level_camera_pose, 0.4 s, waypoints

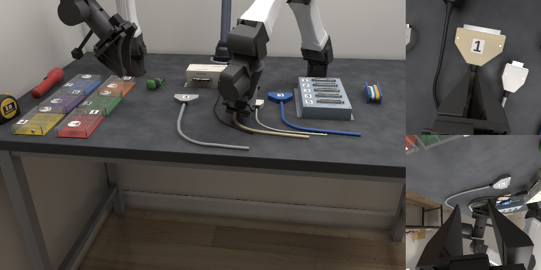R -218 334 989, 62 77 -15, 25 -1 97, 46. L 85 430 990, -16 88 45, 97 23 -10, 10. Camera 447, -1 47 88, 100 2 0
R445583497562577485525499597046 L521607497484588545597523490010

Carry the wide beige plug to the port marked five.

L521602497484587546597523490000
